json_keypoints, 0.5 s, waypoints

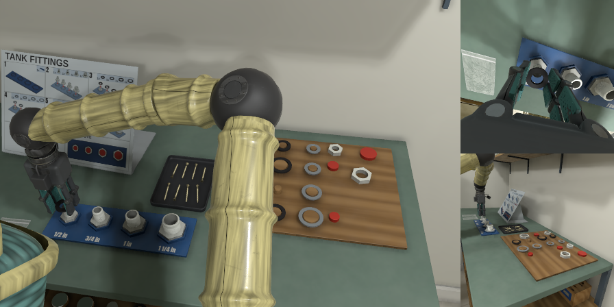R 595 249 78, 0 0 -100, 0 -100 0, 37. Base. Camera -39 -262 869, 73 11 -67, 14 -99 -1
{"arm": {"points": [595.3, 248.5, 198.2, 595.4, 277.0, 78.3, 595.1, 220.5, 78.1]}, "base": [0.0, 0.0, 0.000]}

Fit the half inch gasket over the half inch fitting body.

{"arm": {"points": [599.8, 249.0, 194.9, 600.1, 276.9, 75.0, 599.4, 221.8, 74.9]}, "base": [0.1, 0.0, 0.000]}
